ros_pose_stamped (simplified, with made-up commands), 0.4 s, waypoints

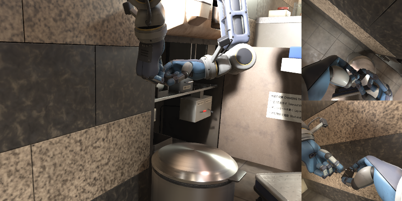R 759 1 599, 69 56 -45, 69 -71 16, 10, tips 15 24 104, 14 55 105, 5 38 52, -9 36 47. L 776 22 613, -58 -67 -47, -44 -24 87, 0, tips 15 -33 102, 15 -41 101, 5 -37 55, -9 -34 49. Camera 885 635 680, -14 -97 -20, -99 14 3
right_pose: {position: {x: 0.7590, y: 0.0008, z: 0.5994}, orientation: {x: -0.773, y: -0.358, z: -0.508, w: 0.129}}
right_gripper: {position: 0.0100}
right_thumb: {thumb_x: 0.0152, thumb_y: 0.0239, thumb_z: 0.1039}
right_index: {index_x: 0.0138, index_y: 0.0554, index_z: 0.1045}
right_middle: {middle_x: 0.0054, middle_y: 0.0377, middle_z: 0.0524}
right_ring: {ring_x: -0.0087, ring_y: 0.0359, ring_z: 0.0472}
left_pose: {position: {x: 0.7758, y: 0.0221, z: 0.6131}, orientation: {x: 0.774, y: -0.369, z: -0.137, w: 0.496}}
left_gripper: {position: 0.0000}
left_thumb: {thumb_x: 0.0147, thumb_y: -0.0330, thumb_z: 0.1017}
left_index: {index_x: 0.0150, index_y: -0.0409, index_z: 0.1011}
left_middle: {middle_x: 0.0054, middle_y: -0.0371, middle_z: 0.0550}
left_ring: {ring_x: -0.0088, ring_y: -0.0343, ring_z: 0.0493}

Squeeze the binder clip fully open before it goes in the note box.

right_pose: {position: {x: 0.7577, y: -0.0009, z: 0.5991}, orientation: {x: -0.773, y: -0.358, z: -0.507, w: 0.129}}
right_gripper: {position: 0.0005}
right_thumb: {thumb_x: 0.0151, thumb_y: 0.0392, thumb_z: 0.0990}
right_index: {index_x: 0.0155, index_y: 0.0408, index_z: 0.1002}
right_middle: {middle_x: 0.0054, middle_y: 0.0377, middle_z: 0.0523}
right_ring: {ring_x: -0.0087, ring_y: 0.0355, ring_z: 0.0475}
left_pose: {position: {x: 0.7758, y: 0.0222, z: 0.6111}, orientation: {x: 0.776, y: -0.369, z: -0.135, w: 0.493}}
left_thumb: {thumb_x: 0.0183, thumb_y: -0.0664, thumb_z: 0.0806}
left_index: {index_x: 0.0210, index_y: -0.0139, index_z: 0.0831}
left_middle: {middle_x: 0.0054, middle_y: -0.0376, middle_z: 0.0530}
left_ring: {ring_x: -0.0088, ring_y: -0.0358, ring_z: 0.0474}
